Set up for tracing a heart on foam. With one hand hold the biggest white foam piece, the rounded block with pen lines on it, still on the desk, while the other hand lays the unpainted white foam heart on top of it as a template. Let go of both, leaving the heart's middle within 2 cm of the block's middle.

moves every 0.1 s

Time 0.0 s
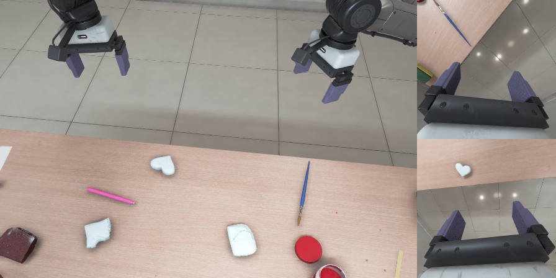C553 R444621388509599488401510506094e386594452 L560627383487599493457501590094e640608409

hold
B500495504
B500485513
B500476521
B500477520
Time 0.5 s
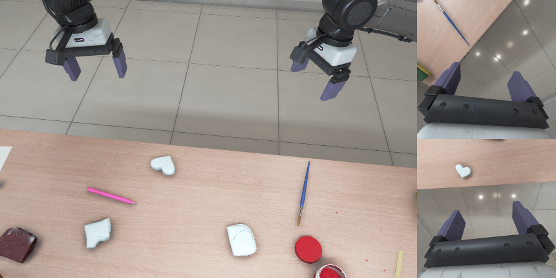C553 R442621385510599488401510501094e382594448 L558627385487599492453501588094e637608414

B499488511
hold
hold
hold
hold
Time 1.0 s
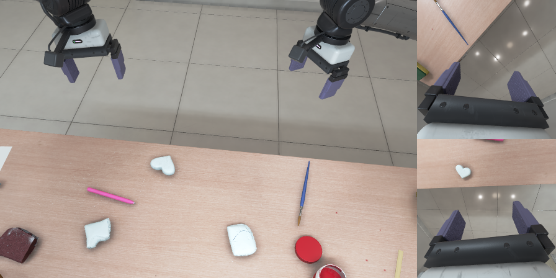C553 R441621384510599488401510500094e380594446 L558627386488599492452501588094e636608416

hold
hold
hold
hold
hold
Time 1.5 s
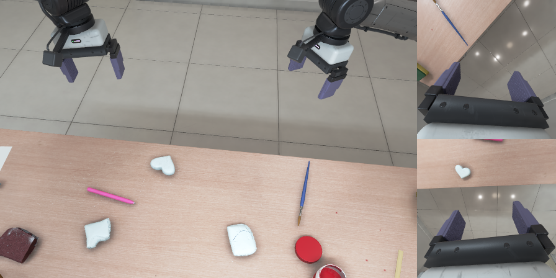C553 R441621384510599488401510500094e380594446 L558627386487599492452501588094e636608416

hold
R500502500
R500504500e500504500 L500499500e500502499
R500507500e500507500 Le499504498
R500509500e500510500 Le499505497
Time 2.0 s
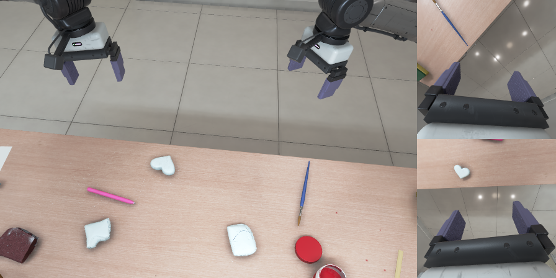C553 R441623384510599488401510500094e380596446 L558627386487599492453501588094e636609416

R500511500e500512500 Le499506496
R500514500e500514500 Le498507496
R500516500e500516500 Le498508495
R500517500e500518500 Le498509495
R500519500e500520500 Le497510495
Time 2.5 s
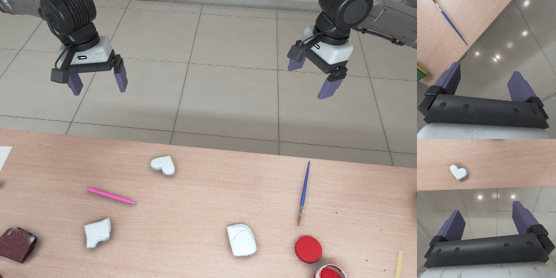C553 R441632384510599488401510500094e380604446 L558627386487599492452501588094e635613414

R500520500e500519500 Le497509495
R500521500e500520500 Le497509495
R500522500e500520500 Le497509495
R500522500e500520500 Le497509495
R500522500e500521500 Le496510495
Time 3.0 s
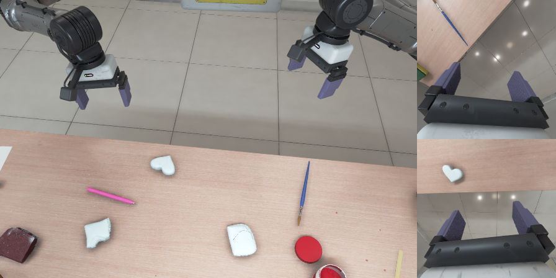C553 R441643384510599488400510500094e380614446 L558627386487599492452501588094e633618411

R500520500e500520500 Le496509495
R500520500e500520500 Le496508495
R500520500e500520500 Le496509495
R500518500e500520500 Le496509495
R500516500e500518499 Le496509495
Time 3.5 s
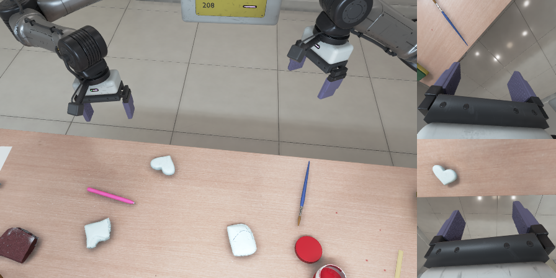C553 R441654384510599488401510500094e380625446 L558627386487599492453501588094e631623409

R500514500e500517499 Le496508496
R500512500e500514500 Le497507497
R500509500e500510500 Le498505498
R500508500e500507500 L500501500
R500505500e500505500 L500502500
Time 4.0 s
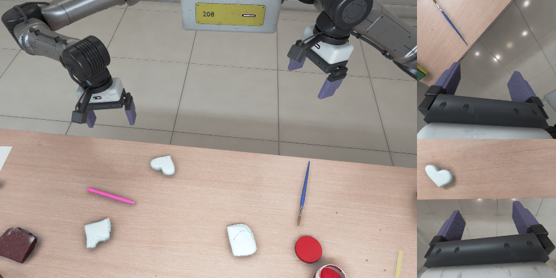C553 R441659384510599488401510500094e380632446 L558627386487599492452501588094e630626407

R500502500
hold
hold
hold
R508501496499501500500 L497506486500498501500e502493501
R516501491497503501500 L493513471499495502500e503489501
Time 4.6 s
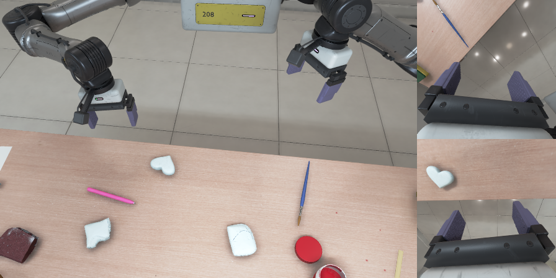C553 R443660383510599487400510501094e380633445 L556629383487599492451500587094e630625407

R520501488494506501500 L491517460498491503500e501484500
R520501487492508502500 L490519455497488504500e498485498
R519502488492509503500 L489521453496487504500e493493495
R519503488492509503500 L488523453496486504500
R519502488491509503500 L488523453496486505500
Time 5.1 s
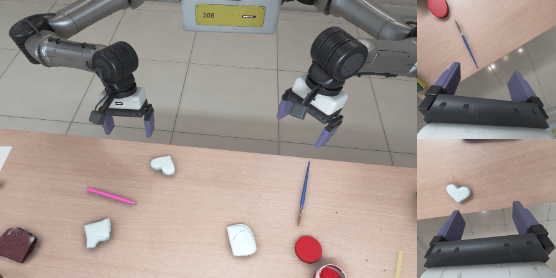C553 R454661377502596472401506515094e387635436 L551640359483597484433501574094e627621405

R519503488491509503500 L489523453496486505500
R519504488492509504500 L489524454495486504500
R519504488492510504497 L489524454495486504500
R518504488492510504500 L489526454495485504500
R518505489492510504500 L490527454494485503500
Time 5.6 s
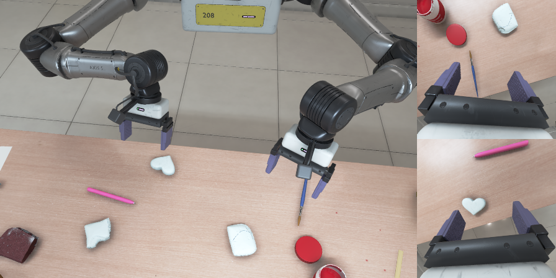C553 R464663370489590459405503532094e396638426 L545653334482594472416500554094e616628399

R517505489492509505500 L490528456494486503500
R517506489493509505500 L491527459495487503500
R516506490495507504500 L493523467496489502500
R515506492496505503500 L494517476496492501500
R511505495 L496510486497495501500
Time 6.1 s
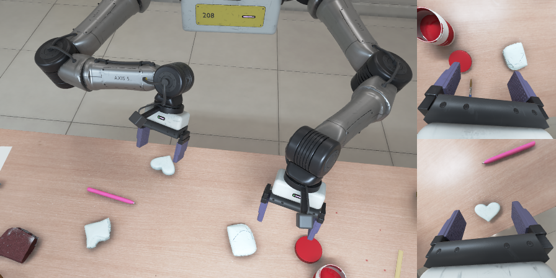C553 R472666365476585452410500544091e407640417 L541664317485591462407500537094e603633395

R506504497 L498505493
R502502499500501500500
L499501499
hold
R500500500500499500497
hold
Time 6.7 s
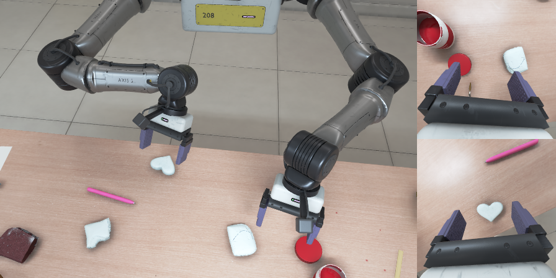C553 R473666364476584452411500545091e409640416 L541665316485591461407500536094e601634395

R501501499
hold
R500500500
hold
hold
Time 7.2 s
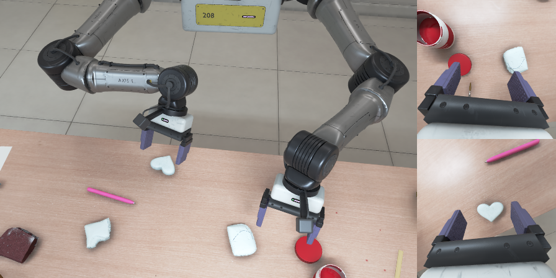C553 R473666364476584452410500544088e409640416 L541665316485591461407500536094e601634395

R500500500
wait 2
R499506500 L495503487501502499500
R498511500501501499500 L490505473501503499500
R497513499502501499500 L486507467501504500500
R497511499502500499500 L486508467501504500500
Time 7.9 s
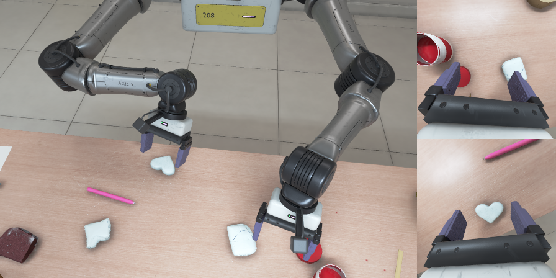C553 R473670364476585453411500545088e409642417 L537667307484592463408500540094e589632392

R499512499502500499500 L490513476501503499500
R499513499502501499495 L494517487500503499500
R499513499 L498517495
R499512499 L500514499
R499509498 L501510500500500500500
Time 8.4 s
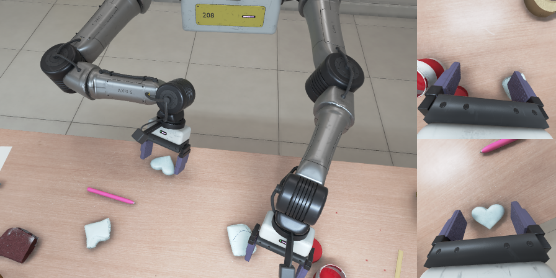C553 R472677363477587456411500546085e409645418 L534675300483592465410500544094e574632391

R499506497 L500507500
R499504498 L500506500
L500506500
hold
hold
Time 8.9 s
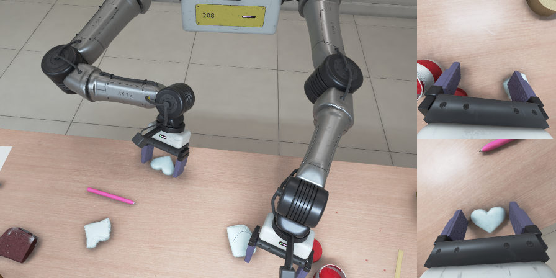C553 R472679362477587456411500546083e409646418 L534676300482592465410499544094e574633392

R500500501500500500481
hold
hold
hold
hold
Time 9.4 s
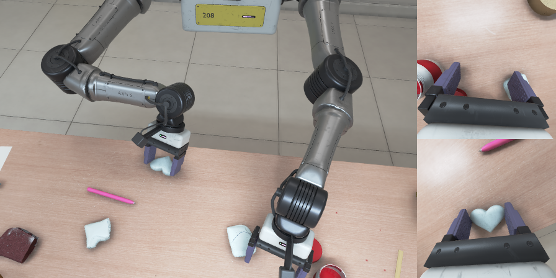C553 R471678363477587456411500546065e409646418 L534677300482592465410499544094e573633392

hold
hold
R500494500
R500484500
R501474499500498500500
R502468499500495500500
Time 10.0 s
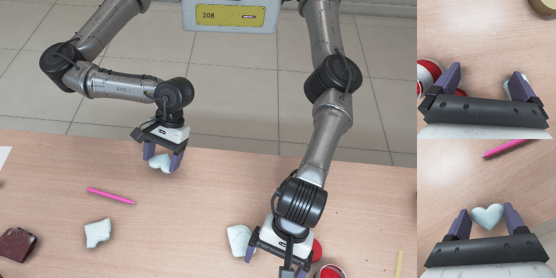C553 R472672362478587455411500545064e408643417 L534677300482592465410499544094e573633392

R506469495500490500500
R513473489500485500500
R520481483500482500500
R524488479500482500500
R526494477500482500500
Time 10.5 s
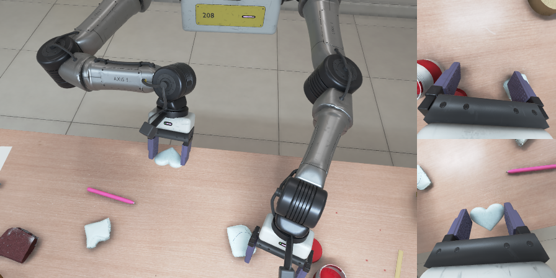C553 R479660355490587451402500520064e412636413 L534677300482592465410500544094e573633392

R527498477500481500500
R526500477500481499500
R526500477500481499500
R527500477500482500500
R527500477500482500500
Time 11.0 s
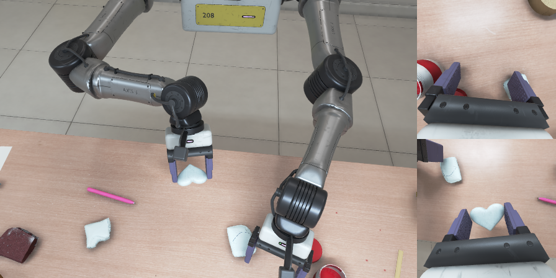C553 R494659343507587451401500485064e422634408 L534677300483592465410500544094e573633392

R527501477500481500500
R526500478499481500500
R526500478499483499500
R525500478500485499500
R521500482500489500500
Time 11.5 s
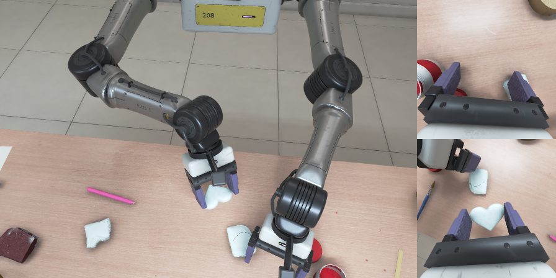C553 R508659330523587456411501454064e435633403 L534677300483592465410500544094e573633392

R514500488
R507500494
R503501498500500500500
hold
R500501500
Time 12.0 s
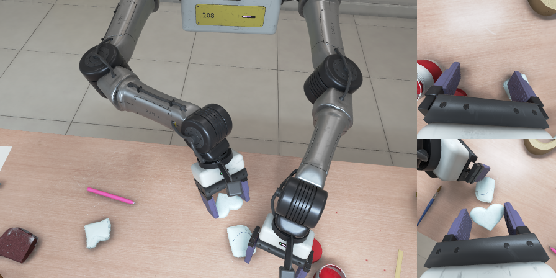C553 R512659327525587457413500450064e441633401 L534677300483592465410500544094e573633392

hold
hold
R501501499
R505509491
R510518483
R514522480499501500500
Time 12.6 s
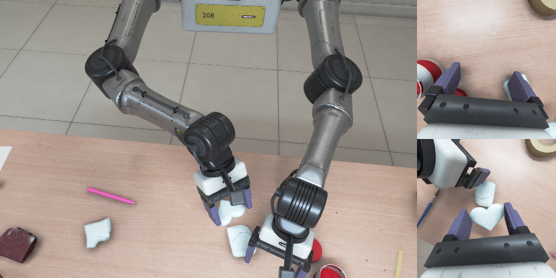C553 R514663323525587457413501450064e446634400 L534677300483592465410500544094e573633392

R514521481
R510518485
R507515489
R505511493
R504509495
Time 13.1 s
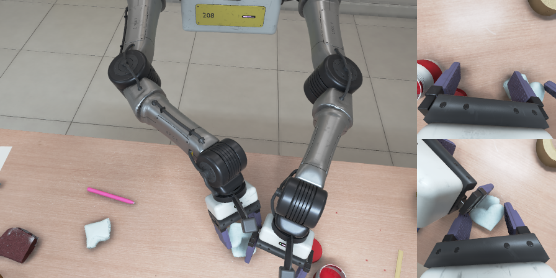C553 R519672315525587457413500451064e458636400 L534677300483592465410500544094e573633392

R502506496
R502505498
hold
hold
hold
R499500500500500500508
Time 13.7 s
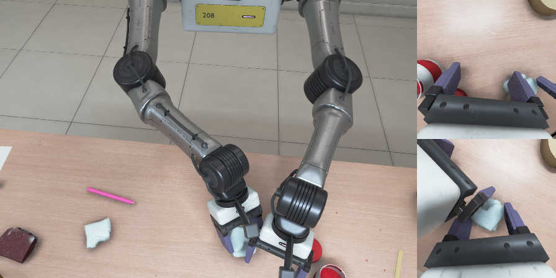C553 R520674314524587456413500451064e460637400 L534677300483592465410500544094e573633392

hold
hold
hold
hold
hold
R499498502
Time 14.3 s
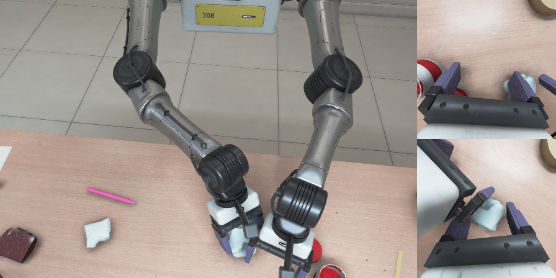C553 R520674314525587456413500451072e460637400 L534677300482592465410500544094e573633392

R497493505
R494487509 L500498501
R491481514 L500490501
R486476520e468490501 L501477500
R482473525 L501463499
